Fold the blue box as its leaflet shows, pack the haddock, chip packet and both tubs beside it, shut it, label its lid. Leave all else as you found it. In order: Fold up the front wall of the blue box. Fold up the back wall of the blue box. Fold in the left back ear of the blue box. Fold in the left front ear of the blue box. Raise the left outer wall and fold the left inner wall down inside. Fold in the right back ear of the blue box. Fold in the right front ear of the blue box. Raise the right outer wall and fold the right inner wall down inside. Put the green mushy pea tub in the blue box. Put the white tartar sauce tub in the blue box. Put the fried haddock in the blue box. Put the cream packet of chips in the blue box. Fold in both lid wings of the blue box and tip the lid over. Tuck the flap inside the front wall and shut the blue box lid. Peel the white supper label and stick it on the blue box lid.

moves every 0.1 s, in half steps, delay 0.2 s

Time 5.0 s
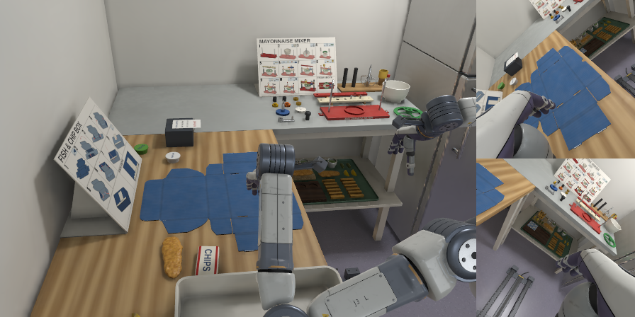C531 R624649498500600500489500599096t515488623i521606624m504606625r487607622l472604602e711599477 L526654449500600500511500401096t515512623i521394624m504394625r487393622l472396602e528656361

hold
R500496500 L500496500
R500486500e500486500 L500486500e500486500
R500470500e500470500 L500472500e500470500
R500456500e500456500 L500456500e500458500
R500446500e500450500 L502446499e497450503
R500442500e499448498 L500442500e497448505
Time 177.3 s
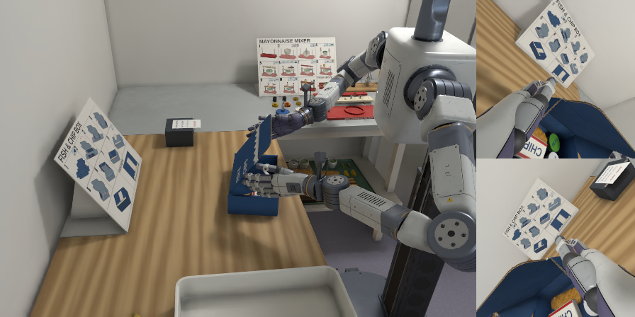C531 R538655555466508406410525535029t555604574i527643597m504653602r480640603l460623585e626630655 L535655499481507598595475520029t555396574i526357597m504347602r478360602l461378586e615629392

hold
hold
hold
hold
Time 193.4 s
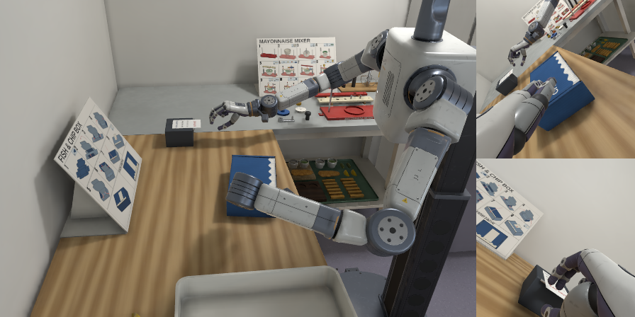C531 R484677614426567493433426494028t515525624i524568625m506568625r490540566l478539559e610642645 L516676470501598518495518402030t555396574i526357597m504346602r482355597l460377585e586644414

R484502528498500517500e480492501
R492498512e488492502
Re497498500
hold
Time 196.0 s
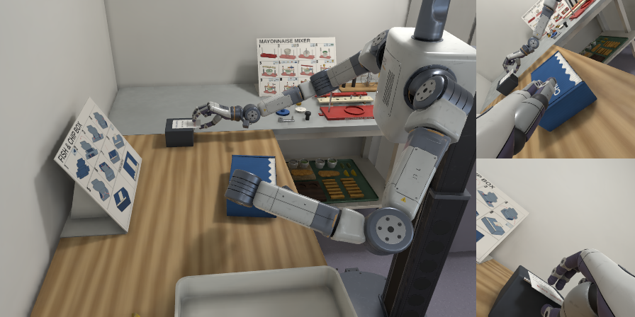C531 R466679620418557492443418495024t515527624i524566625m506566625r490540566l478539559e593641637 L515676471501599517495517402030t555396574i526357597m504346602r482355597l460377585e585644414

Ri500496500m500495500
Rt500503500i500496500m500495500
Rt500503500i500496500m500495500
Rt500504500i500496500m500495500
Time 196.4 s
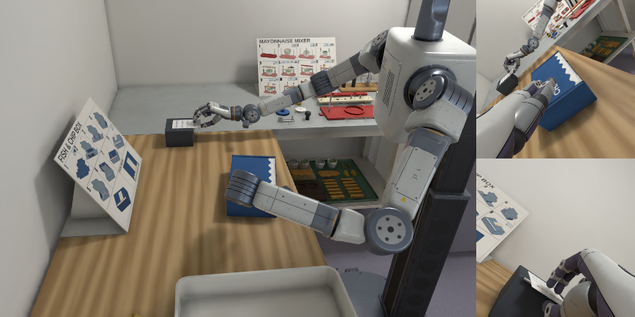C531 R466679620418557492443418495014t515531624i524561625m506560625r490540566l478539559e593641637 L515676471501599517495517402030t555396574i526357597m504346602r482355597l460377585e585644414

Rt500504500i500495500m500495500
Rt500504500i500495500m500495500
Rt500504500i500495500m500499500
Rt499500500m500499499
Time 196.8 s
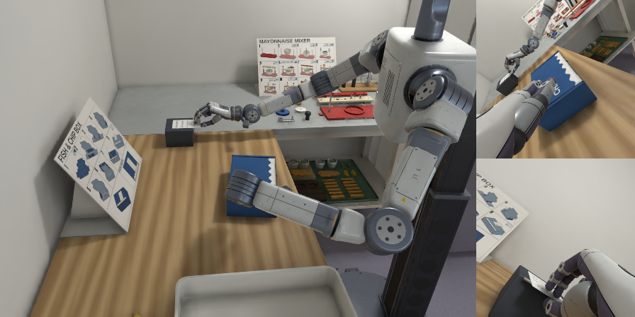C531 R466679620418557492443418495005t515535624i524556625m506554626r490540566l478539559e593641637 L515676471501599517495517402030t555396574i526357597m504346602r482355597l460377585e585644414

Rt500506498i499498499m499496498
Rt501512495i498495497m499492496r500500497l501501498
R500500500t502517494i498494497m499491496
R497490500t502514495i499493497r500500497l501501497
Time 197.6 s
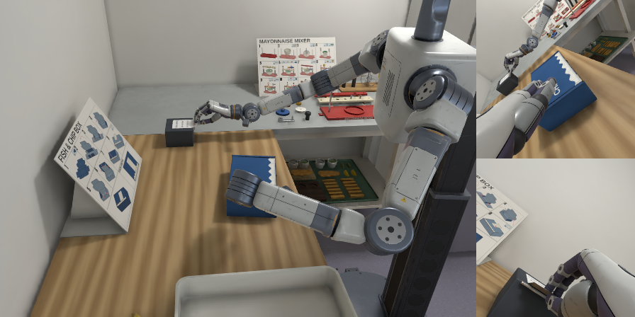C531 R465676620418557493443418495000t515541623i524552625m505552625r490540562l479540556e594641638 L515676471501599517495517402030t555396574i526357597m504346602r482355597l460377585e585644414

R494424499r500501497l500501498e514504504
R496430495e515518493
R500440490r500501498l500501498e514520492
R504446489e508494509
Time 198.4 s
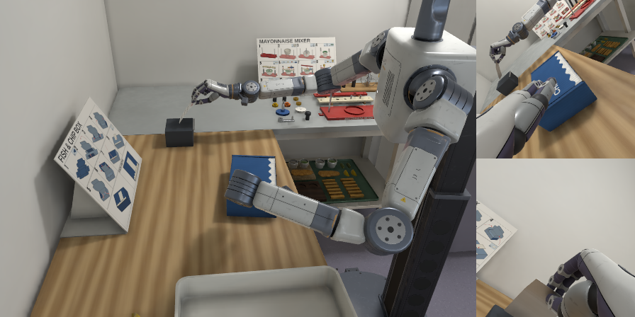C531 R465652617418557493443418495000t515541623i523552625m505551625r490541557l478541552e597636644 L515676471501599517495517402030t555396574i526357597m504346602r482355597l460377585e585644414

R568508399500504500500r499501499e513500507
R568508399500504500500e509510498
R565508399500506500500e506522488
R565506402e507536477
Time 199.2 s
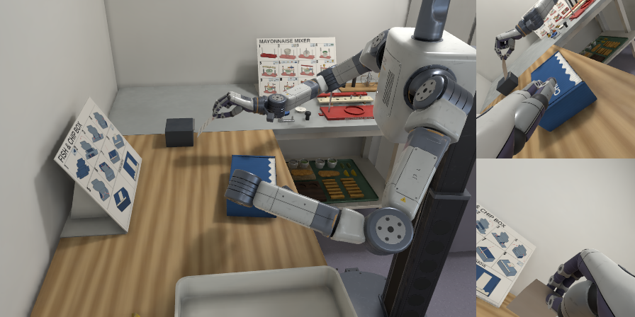C531 R490654579418557498443418498000t515541623i523552625m505551625r489542556l478542551e601643640 L515676471501599517495517402030t555396574i526357597m504346602r482355597l460377585e585644414

R565506399500504500500e493548444
R565506402500504500500e495550437
R565506402500504500500e499554429
R566506400500504500500e500554423
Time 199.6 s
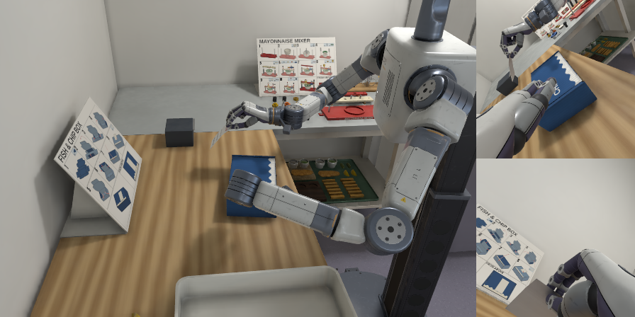C531 R503655560418557500443418500000t515541623i523552625m505551625r489542556l478542551e601653630 L515676471501599517495517402030t555396574i526357597m504346602r482355597l460377585e585644414

R566508398500504500500t500510496i499492497r500501500e503552415
R563506400500504500500e505548411
R560506408500504500500e508540414
R539502443
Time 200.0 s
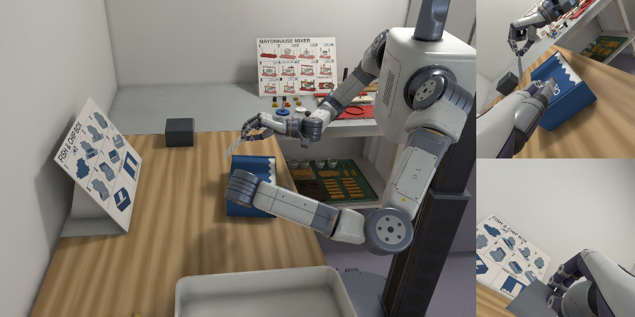C531 R515656541418557503443418502000t515541623i523552625m505551625r490543556l478542551e601663614 L515676471501599517495517402030t555396574i526357597m504346602r482355597l460377585e585644414

R517502476
hold
L500500503
hold
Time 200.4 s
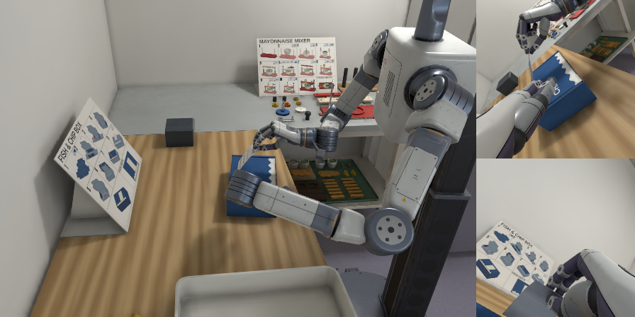C531 R522657531418557504443418503000t515540623i524551624m505551625r490543556l478542551e602666607 L515676471501599517495517402030t555396574i526357597m504346602r482355597l460377585e585644414

hold
R502522499 L500510538503500500500
R502544499 L499520575506500501500
R513556500 L499528604507500499500
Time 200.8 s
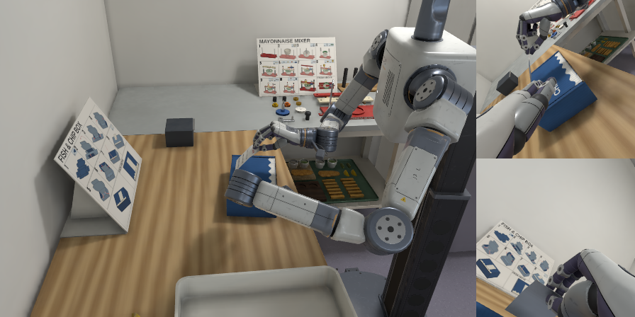C531 R522657531418557504443418503000t515540623i524551624m505551625r490543556l478542551e602666607 L515676471501599517495517402030t555396574i526357597m504346602r482355597l460377585e585644415

R524552501 L498526602507500499500
R532550498501500504500e523506507 L499526604507500499500
R532550498500500510500e519504505 L499526598507500499500
R524546498500500513500 L500530592507500499500
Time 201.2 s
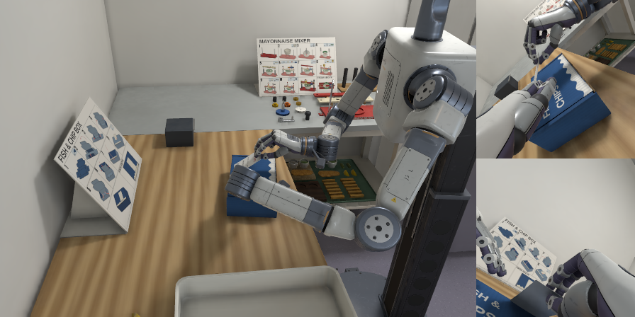C531 R525667531418557504443418503000t515540623i524551624m505551625r490543556l478542551e607668607 L515681490501598522495522402030t555396574i526357597m504346602r482355597l460377585e582650425

R516540500499500511500 L499536578506498501500
R507524499501500507500 L499542550
L501546520501500502500
L501546502
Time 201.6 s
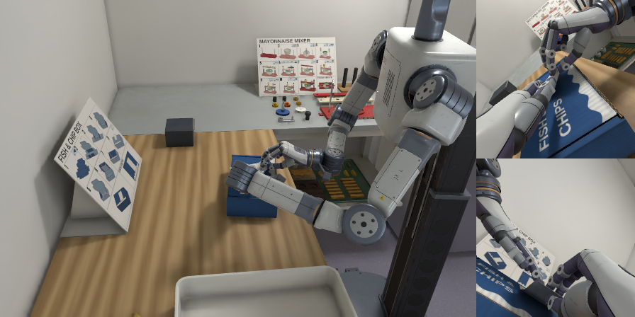C531 R529675530414550504450414503000t515540623i524551624m505551625r490543556l478542551e610668607 L515687507502597525496525403030t555396574i526357597m504346602r482355597l460377585e580655435

L502544499i500501501
L502536499i500501502
Li500504505m500504505
Lm500506507r500502503l500499499
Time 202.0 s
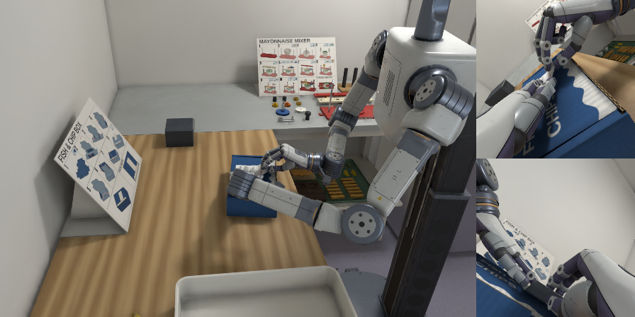C531 R529676530413550504450413502000t515540623i524551624m505551624r490543556l478542551e610668607 L514694509500596528495528404033t555396574i527353592m505342597r483352594l460377585e582657436

Li500506508m500507508l500499499
Li500506508r499504505
R500500500 Li500507509m499507508r499505506l500501501
Li500506508m499509511r499506507l500500499
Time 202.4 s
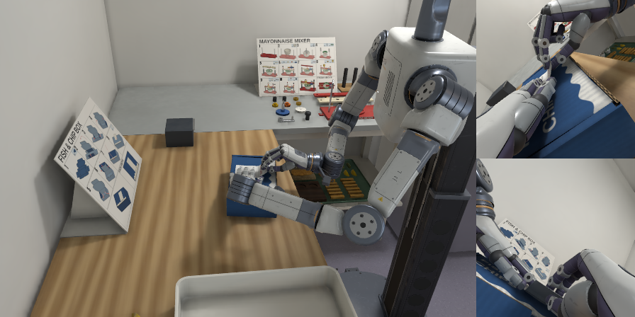C531 R529676530414550504450413502000t514539623i524550624m505550624r490543556l478542551e609668607 L514694509500595530495530405034t555396574i527353592m505342596r483351592l460376584e582657436

Lm499510511r499506507l500500499
Lm499510511r500506508l500501501
R498502501 Li500506507m499509510r500507508
Li500507507
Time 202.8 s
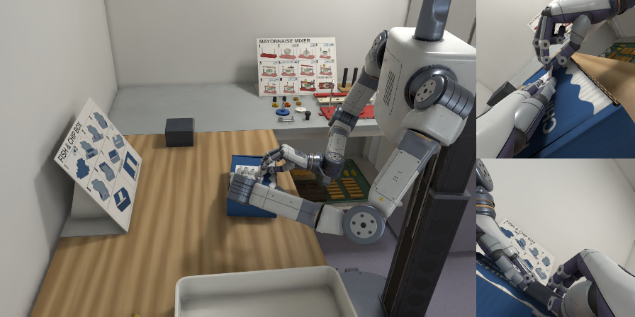C531 R529676530413550504450413502000t514539623i524550624m505550624r490543556l478542551e609668607 L515694509500595531495531405032t555396574i527354594m504343598r482353594l460376583e582657436

Li500507507r500508508
Li500506506m500509510r500507508
Li500507508m500509510r500507508
R497502500t501513496i497493497m501494497 Li500507508m500509511r500508508
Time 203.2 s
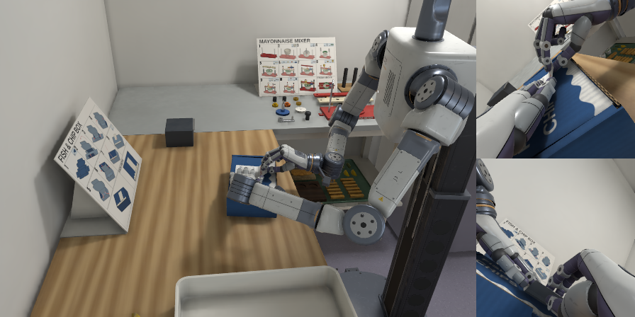C531 R529676530413550504450413502000t515539623i524550624m505550624r490543556l478542551e610668607 L515694509500595531495531405031t555396574i527355595m504344599r482354596l460377585e582657437

Li500508508m500510511
Lm500511512r500508508
hold
R497500500t500507497i500496498m499497498 Lr500508508
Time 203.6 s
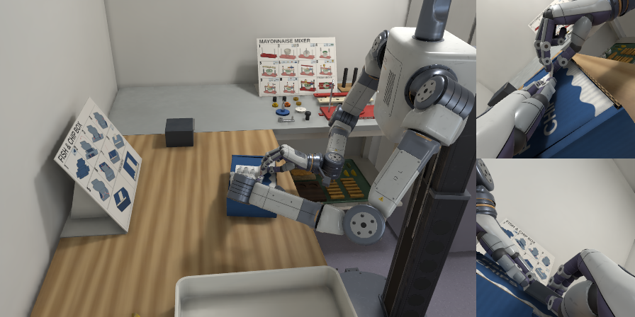C531 R529677530413550504450413502000t515540623i522551624m507550625r490543556l478542551e610668607 L515693509500595531495531405030t555396574i527356596m504345600r482355597l460377585e582657437

R500494500t500501500i500499500m500499500 Li500508508
R500490500t500498500i500502500m500502500 Lm500511511r500508509
Rt500497500i500504500m500504500
Rt500497499i500506500m500505500 Li500508508m500511511
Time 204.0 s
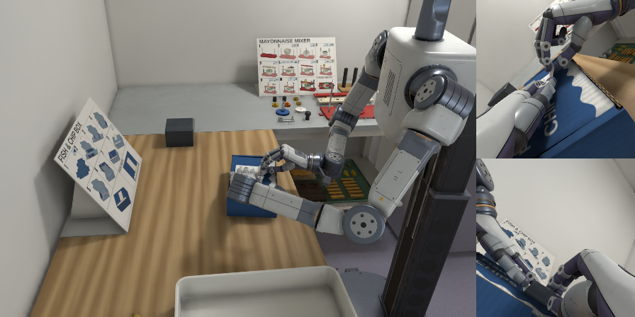C531 R529676530413550504450413502000t515537624i522551624m507551625r490543556l478542551e610668607 L514693510500595532495532405030t555396574i527357597m504345601r482355597l460377585e582657437

Ri500504500m500504500 Lm500512512
Lr500507507
hold
R502500499
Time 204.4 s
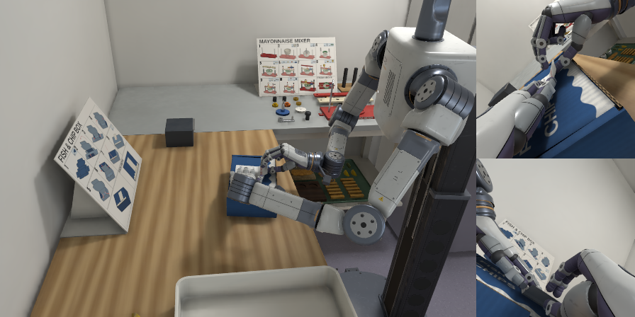C531 R529675531413550504450413502009t515532624i522556624m507556625r490543556l478542551e610668607 L515693510500595532495532405030t555396574i527357597m504346601r482355598l460377585e582657437

R509500498 Lr501507507
R516498497t499503499
R524496498
R532492498t499505498 Lm499512512r500507507
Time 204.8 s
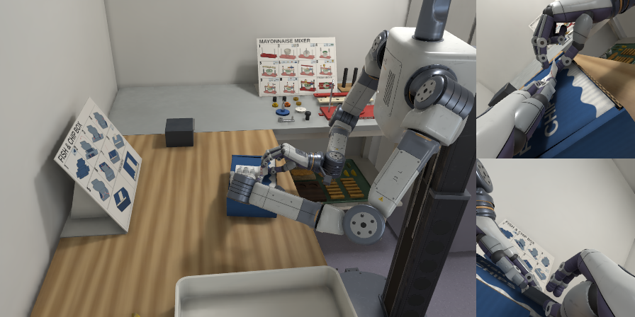C531 R530675531413550504450413502010t515531624i522556624m507556625r490543556l478542551e610669608 L514693510500595532495532405030t555396574i527357597m505346601r483355598l460377585e582657436

R536488497500500497500t499506498 Li498507508m498513512
R536482497499500493500t498507498 Lr497507507
R536476497498500488500t499508497
R536472497499500486500t500509497 Li495507507m494513513r495506507
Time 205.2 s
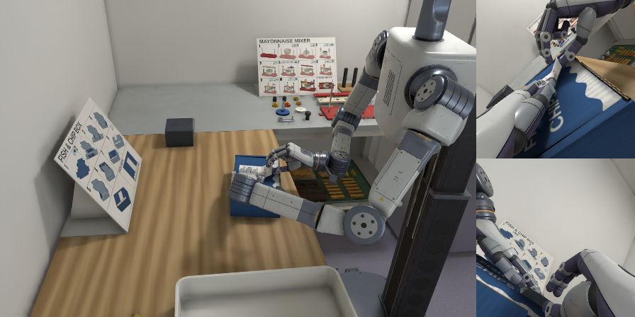C531 R535674530414551505449414502012t514530625i522556624m507556625r490543556l478542551e613669608 L516693510500595532492532406030t555396574i530357597m509346601r486356598l460377585e582657436

R536466497497500484500t500511496 Li495506507
R535468495499498486500t500510497 Li494507507r494506506
R517486499t501501500i500502500m500503500r500499502l500499501 Li496507507m493513513
Rt501496502i501503501m500504500r500500504l501497503 Li497507507m492513513
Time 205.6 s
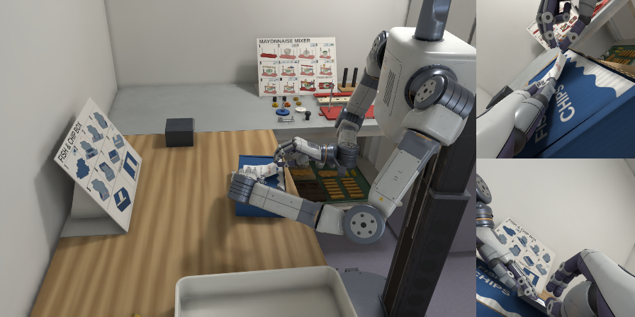C531 R542669530419559504441419503003t514539622i522556624m507556625r490543556l478542551e617670608 L516693510500595532492532406030t555396574i527357598m508346601r484355598l460377585e582657437

Rt501496502i501503501r500499504l500499503 Li497506506m492513513
Rt500497502i501502501m499502501r501497504l501499505 Lm491514513r496506505
Rt500498501r500498504l501499504 Lm491514513
Rr500498504l501499504 Lm491514513
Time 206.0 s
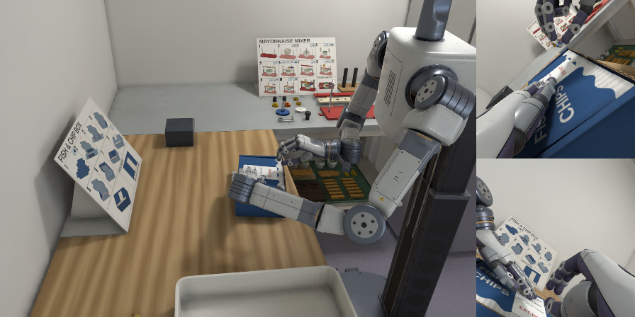C531 R543668530420560504440420502010t515534624i523559625m507560625r490541561l478540555e617670608 L516693510500595532492532406030t555396574i526357597m507346601r482356598l460377585e582657436

Rr500500502e493498501 Li498506506m491514513
R489504499r500500502l500500502 Li499506506
R487504500r500500502
Rr500500502 Lm491514513r498505506
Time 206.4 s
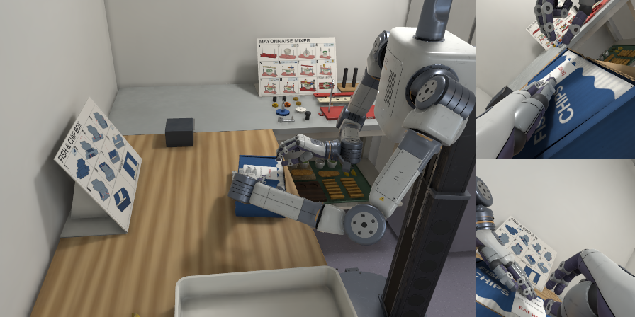C531 R543668530420560504440420502012t515534624i523560625m506561625r490540564l479539559e616669608 L516693510500595532492532406030t555396574i526357597m506346602r481356598l460377585e582657437

Li499505506
Lm490515513
hold
R495502509499500496500 Li500506506r499505505
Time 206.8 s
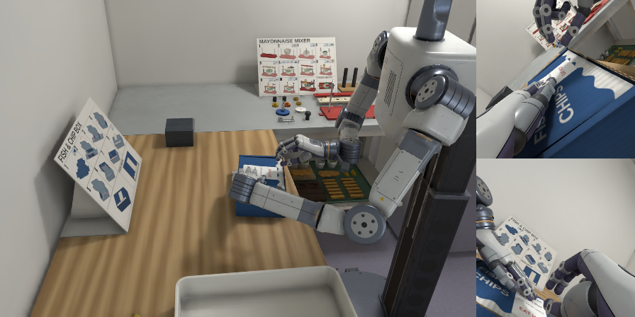C531 R542669530420560504440420502012t515534624i523560625m506561625r490540566l478539560e616669608 L516693510500595532492532406030t555396574i526357597m505346601r481356598l460377585e582657437

R498500545499500486500
R498498581499500473500e512470572
R481500595500500464500e500460582 Li499505505
R456506582500500462500e479460566 Lr499504505
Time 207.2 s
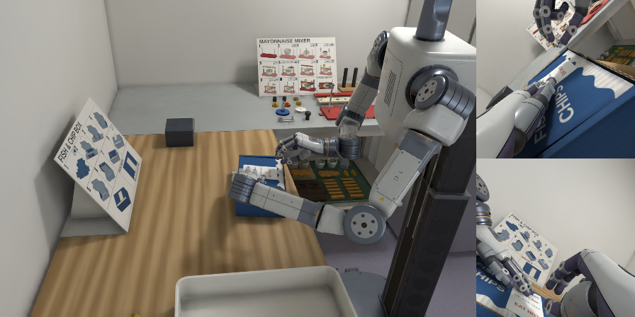C531 R543669537425566503434425503012t515534624i523560625m506561625r490540566l478539560e618667615 L516693510500595532492532406030t555396574i527357597m504346601r482356598l460377585e582657437

R423516552498500463500e456472535 Lr499504504
R409524527499500467500e444480510 Lm493515514
R423534513500500474500e455490498 Li500505505r499505505
R449540507498500481500e475494497 Lr499504504
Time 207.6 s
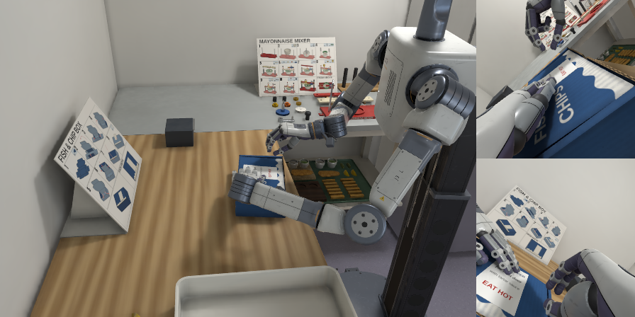C531 R532671549443582502418443503012t515534624i523560625m506561625r490540566l478539560e611661624 L516693510500595532492532406030t555396574i527357597m504346601r482356598l460377585e582657436

R471544505499500486500 Li499505505r498504504
R481538502500500490500 L499522498
R488526502 L518520513
L540520527485494494500m494516515
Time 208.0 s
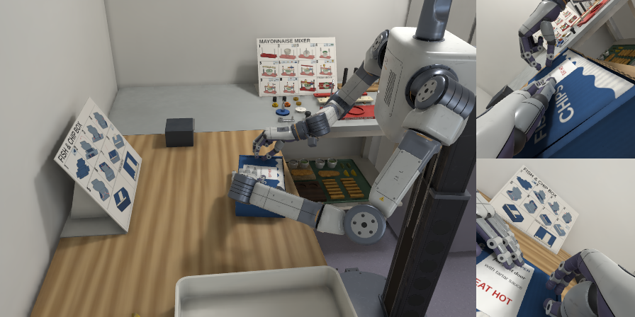C531 R526677550451587502413451503008t515537623i523560625m506561625r490540566l478539560e607660623 L516693510500595532492532405030t555396574i527357597m503346601r482356598l460377585e582657436

R490518503500500497500t500492503 L561522528i501505505
Rt500490503 L573522518486498496500i501503503m499514513r502502503
Rt500488504 L578522498i502502503m504513513
Rt500486504 L571522479m507513513r503502502
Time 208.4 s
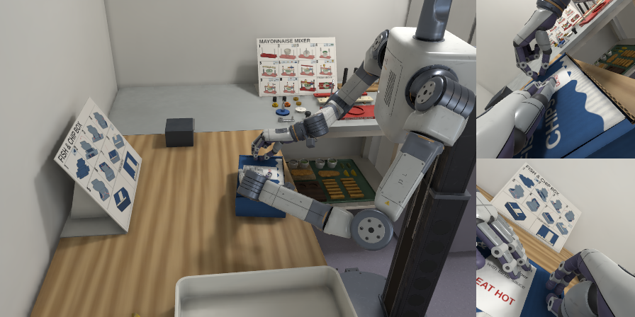C531 R525678550453588501412453503004t516541622i523560625m506561625r490540566l478539560e607660623 L525693513499595532497532405028t555396574i525359599m491348603r479357599l460377585e589660434

Rt499484504 L544520452m509513513r504502502
Rt498482504 L513520436i502503503m511512512
Rt498481504 L477518439i502502502m510513513r504502502
Rt497480504 L450518458m508514513
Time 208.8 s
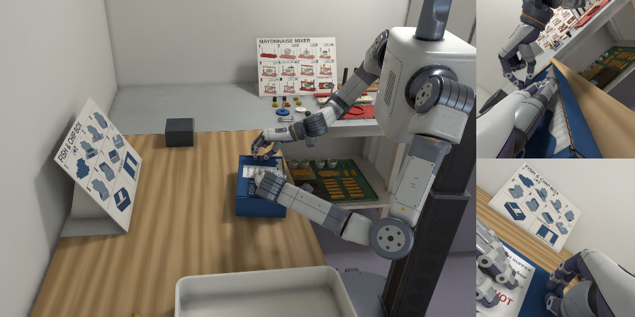C531 R525678550452588501412452503004t517541622i523560625m506561625r490540566l478539560e607660623 L534693507499595531497531405029t555396574i527357598m496347602r482356598l460377585e597659426

Rt497478504 L429518475m507515514
Rt496477504 L426518488
Rt496476504 L447518494i498503503m500515514r499503504
Rt496475504 Li497503503r498503504
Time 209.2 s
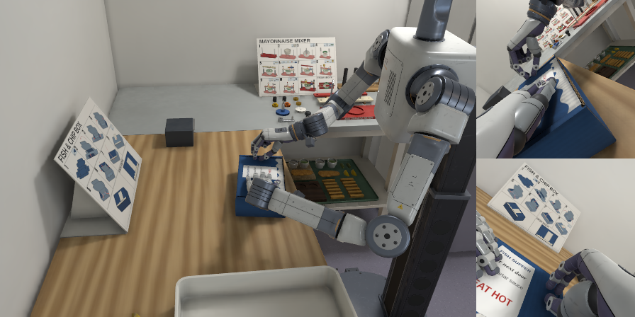C531 R525678550452588501412452503005t517540622i523560625m506561625r490540566l478539560e606660623 L524693503500595531494531405030t555396574i530357597m513346601r486355597l460377585e590657429

Rt496474504 L488518494i496503503m493515514r497503504
Rt496473504 Lm491515515
Rt496470504i500502500m500501500 Li496503503m489515515r496503503
R498510504502498496500t496456501i500514500m500513500 L492502491m488515515r496503503
R498498507502496493500t496446497i500518500m500519500 L493476482m487515515r496503503
